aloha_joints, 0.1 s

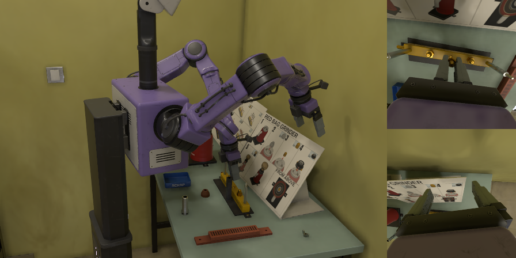R joints 152 39 34 106 96 63 27, 567 -230 333, 44 1 -90, 3 -100 0, 94. L joints 123 -6 49 111 86 48 82, 382 -46 92, 21 -4 -98, -19 -98 0, 18. Torso joints 840. Base. Camera -346 -1210 814, 40 84 -36, 91 -42 1
[2.153, -0.097, 0.854, 1.940, 1.496, 0.832, 1.434, 0.19, 2.652, 0.676, 0.588, 1.847, 1.673, 1.108, 0.468, 1.00, 0.840, 0.000, 0.000, 0.000]

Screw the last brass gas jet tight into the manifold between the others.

[2.141, -0.103, 0.845, 1.932, 1.487, 0.824, 1.442, 0.00, 2.651, 0.676, 0.588, 1.847, 1.673, 1.107, 0.469, 1.00, 0.840, 0.000, 0.000, 0.000]
